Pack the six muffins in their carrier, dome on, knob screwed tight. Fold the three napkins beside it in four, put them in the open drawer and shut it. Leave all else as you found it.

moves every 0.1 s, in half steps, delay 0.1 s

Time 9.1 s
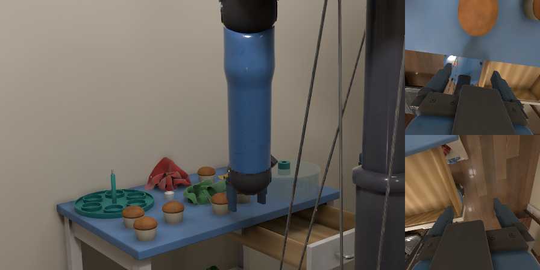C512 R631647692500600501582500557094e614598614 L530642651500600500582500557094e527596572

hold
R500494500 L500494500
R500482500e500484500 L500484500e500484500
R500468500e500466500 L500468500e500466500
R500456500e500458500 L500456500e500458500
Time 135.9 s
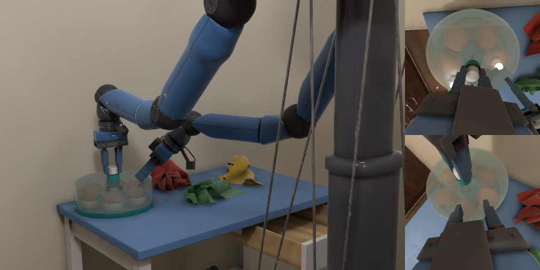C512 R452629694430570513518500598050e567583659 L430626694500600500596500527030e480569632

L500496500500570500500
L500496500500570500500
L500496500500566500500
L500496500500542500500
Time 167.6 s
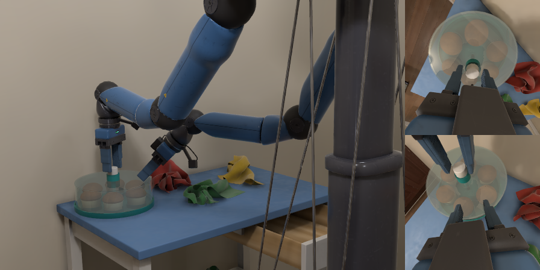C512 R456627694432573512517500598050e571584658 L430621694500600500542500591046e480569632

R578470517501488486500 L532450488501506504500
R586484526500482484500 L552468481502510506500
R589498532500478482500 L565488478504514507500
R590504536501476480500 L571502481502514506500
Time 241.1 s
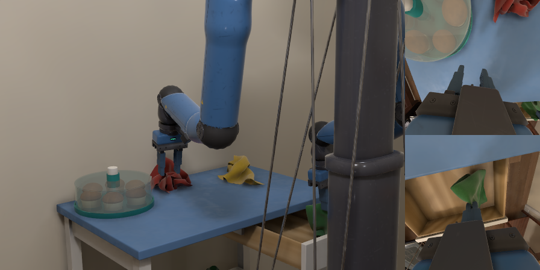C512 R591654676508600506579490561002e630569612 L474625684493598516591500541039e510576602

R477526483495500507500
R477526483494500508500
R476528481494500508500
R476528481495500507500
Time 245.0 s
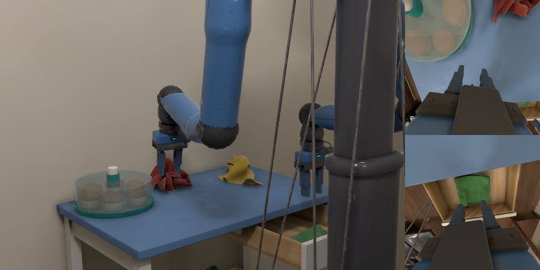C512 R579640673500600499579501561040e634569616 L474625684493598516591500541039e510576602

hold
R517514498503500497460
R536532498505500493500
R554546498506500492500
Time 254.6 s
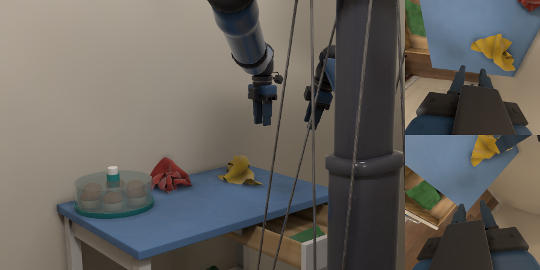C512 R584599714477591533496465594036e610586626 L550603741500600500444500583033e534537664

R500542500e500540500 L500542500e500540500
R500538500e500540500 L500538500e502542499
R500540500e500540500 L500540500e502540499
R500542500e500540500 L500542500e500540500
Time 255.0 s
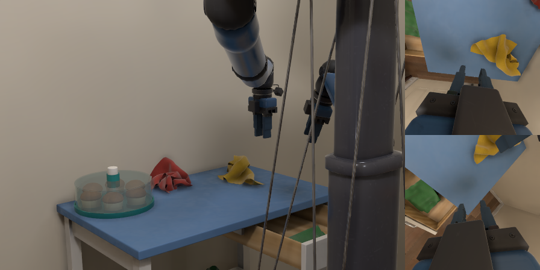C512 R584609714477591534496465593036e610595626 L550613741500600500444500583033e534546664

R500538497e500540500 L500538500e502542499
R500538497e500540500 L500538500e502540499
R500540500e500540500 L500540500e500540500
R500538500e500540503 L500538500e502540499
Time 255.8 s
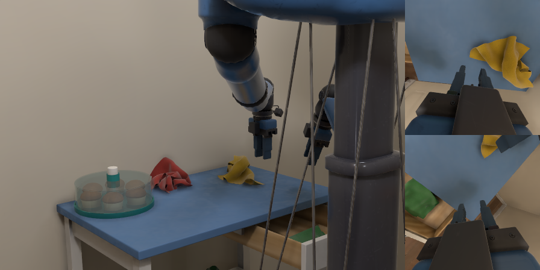C512 R584627714477591533496465594036e610613626 L550631741500600500444500583033e534564664

R500540500e500540500 L500540500e502542499
R500538500e500540500 L500538497e502542499
R500536500e500540500 L502536499e502540499
R500532500e498540504 L500534500e500540500
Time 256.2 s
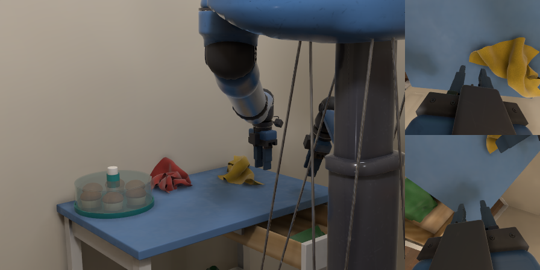C512 R584636714477591533496465594036e610622626 L550640741500600500444500583033e534573663

R502524499e499540508 L500524500e500540500
R500512500e500524506 L500512500e500524500
hold
hold
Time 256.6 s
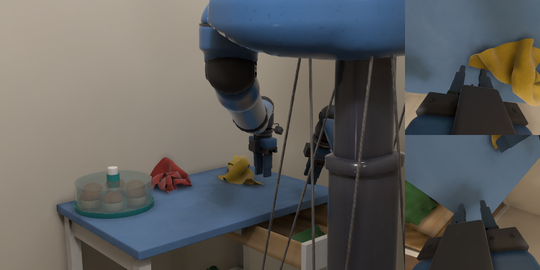C512 R584640714477591534496465594036e610628627 L550644741500600500444500583033e534579663

hold
hold
hold
L497518500500502500500
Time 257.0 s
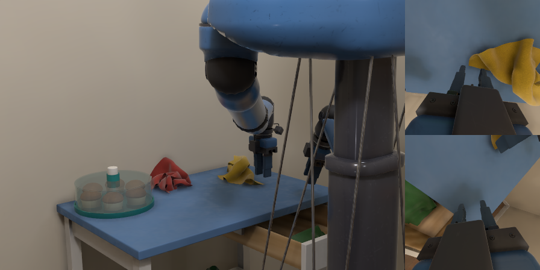C512 R584640714477591533496465594036e610628627 L550644741500600500444500583033e534578663

L494534500500506500500
L490530495
L489518494
L490508495
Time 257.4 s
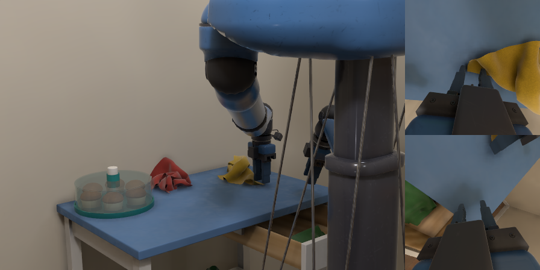C512 R584640714477591533496465594036e610628627 L548651741500600500446500584033e533580663

L496502498
hold
hold
L500504500
L500506500
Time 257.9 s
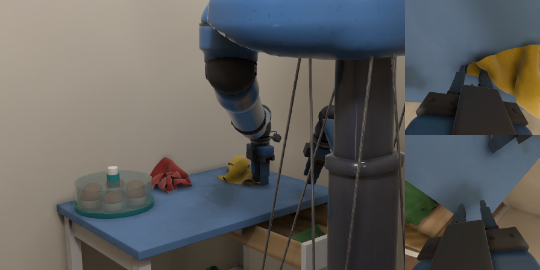C512 R584640714477591533496465594036e610628627 L548651740500600500446500584033e533580663

L499506498
L499504498
hold
hold
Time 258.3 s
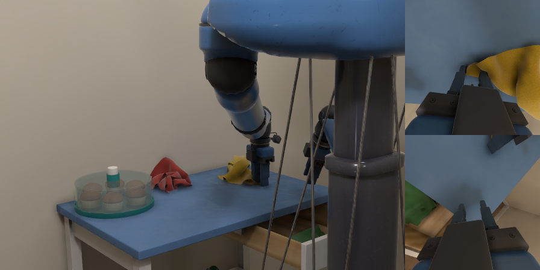C512 R584640714477591533496465594036e610628627 L548652740500600500446500584033e533580663

hold
L500502500500502500497
hold
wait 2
R500500500 L499502498498500501497
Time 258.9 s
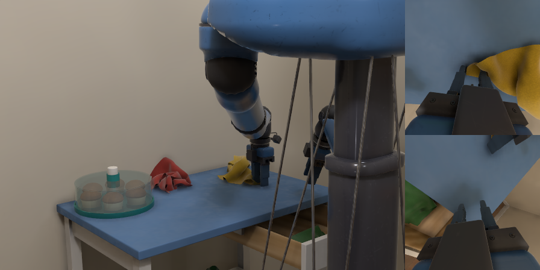C512 R584640714477591533496465594036e610628627 L548652740500600500447500585030e533580663

hold
L502502499500500500497
hold
L500502497500498500497
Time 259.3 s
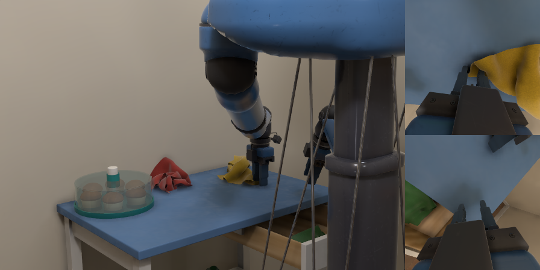C512 R584640714477591533496465594036e610628627 L548652740500600500447500585025e533580663

hold
L500502500499500498497
hold
L499502498500500500497
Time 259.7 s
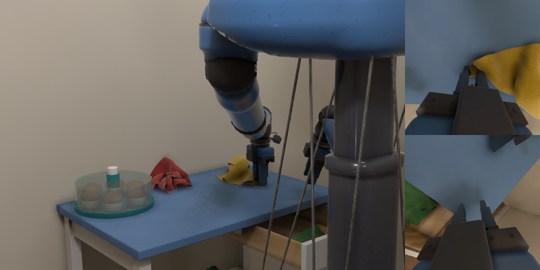C512 R584640714477591533496465594036e610628627 L548652740500600500446500584019e533580663

hold
L502502499498500501497
hold
L500502500500500500497
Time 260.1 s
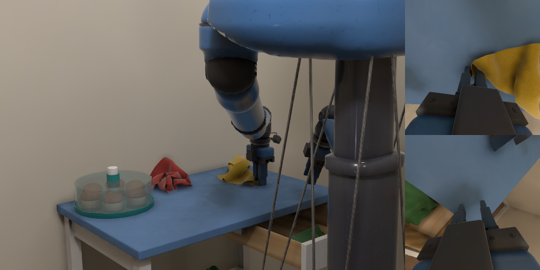C512 R584640714477591533496465594036e610628627 L548652740500600500446500584013e533579663

L499502498
L499502498500500500497
hold
L500502500499500498497
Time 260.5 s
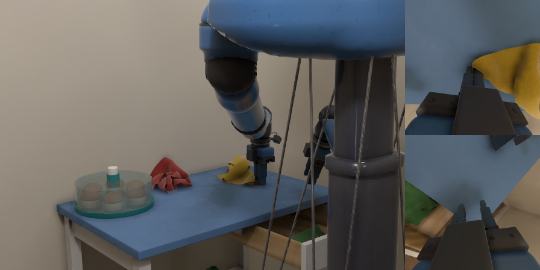C512 R584640714477591533496465594036e610628627 L548652740500600500446500584006e533580663

hold
hold
hold
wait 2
L496490493500510500500
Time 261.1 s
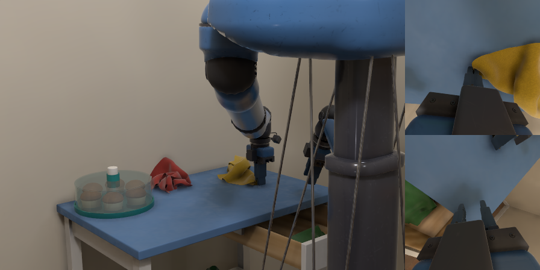C512 R584640714477591533496465594036e610628627 L548652740500600500446500584002e533579663

L491476487500520500500
L487464482500528500500
L483460478501534502500
L482470476501536504500
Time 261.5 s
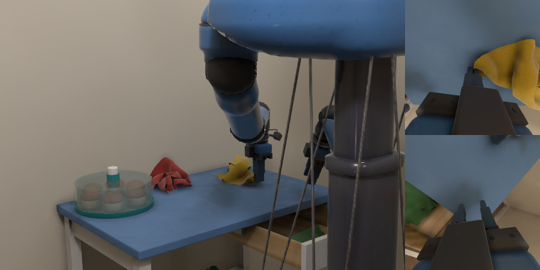C512 R584640714477591533496465594036e610628627 L546646737500600500461500592002e531589658

L482482479500534506500
L480490480501534507500
L477492480504536507500
L477494480502536506500
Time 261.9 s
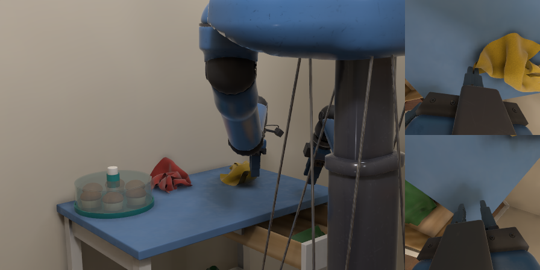C512 R584640714477591533496465594036e610628627 L541642733496600502487497599002e530596652

L477494480502534506500
L479494479504534507500
L477494480504534507500
L477494480501534507500
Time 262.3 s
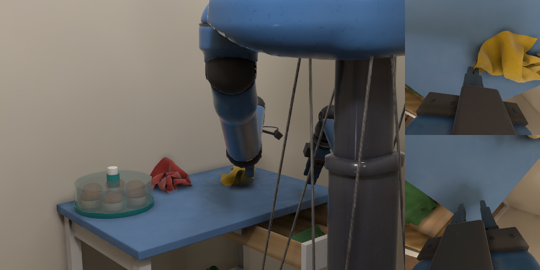C512 R584640714477591533496465594036e610628627 L536641728492599507515494599002e528603647

L477494480501534507500
L479496479504536507500
L479496479504536507500
L479496479502534506500
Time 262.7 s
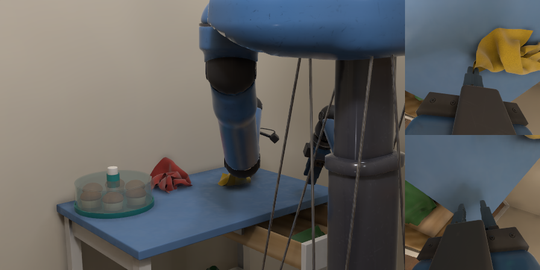C512 R584640714477591533496465594036e610628627 L531640723489599512541494591002e526608641

L480496480502534506500
L479498479504534507500
L477500477504534507500
L476500476502534506500
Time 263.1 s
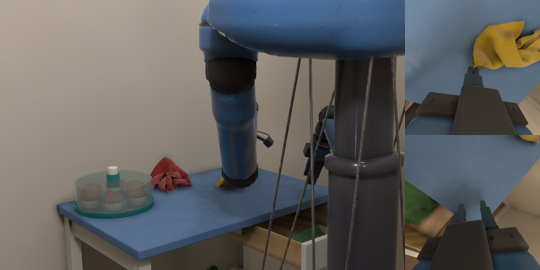C512 R584640714477591533496465594036e610628627 L527639719488598517564494577002e524613635

L475500474504536505500
L476502473504536505500
L475506471504534505500
L476506473504534505500
